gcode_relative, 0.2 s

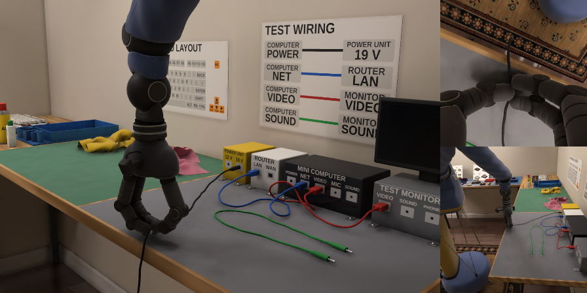R 495 -434 15, 1 0 -100, 3 100 0, 0, tips 0 -10 159, 15 7 160, -15 5 160. Base. Camera -179 -905 345, 88 43 -20, 44 -90 1

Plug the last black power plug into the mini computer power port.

G91 G1 X10.9 Y-4.2 Z34.2 A0.2 B-0.1 C2.8 S0.0
